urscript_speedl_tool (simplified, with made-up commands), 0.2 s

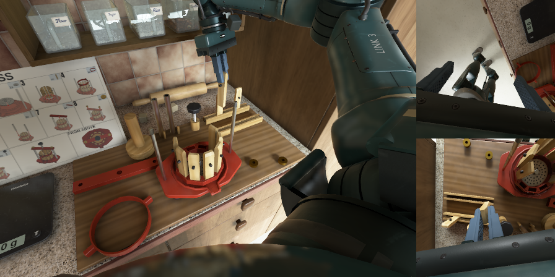R 42 268 527, 21 96 -20, -68 0 -73, 10. L -377 166 -54, 0 100 0, 21 0 98, 110. Base. Head -38 45. Camera 1410, 0 70 71, 100 0 0

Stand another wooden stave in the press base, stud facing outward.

right: speedl(in_tool([0.017, 0.191, 0.040, -0.41, -0.01, 1.20]), a=5)
right: rq_move(255)
left: speedl(in_tool([0.000, 0.000, 0.000, 0.00, 0.00, 0.00]), a=5)
left: rq_move(0)
set_base([0.000, 0.000, 0.00])
set_head([0.00, 0.00])
